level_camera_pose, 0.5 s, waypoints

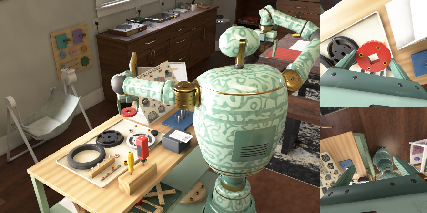R 546 600 1713, 0 100 0, 80 0 -60, 110. L -212 919 1662, -2 100 0, 96 2 29, 93. Base. Camera 1050, -1 47 88, 100 3 0
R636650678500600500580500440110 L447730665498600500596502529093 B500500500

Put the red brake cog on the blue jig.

L474732655499600500596501529083
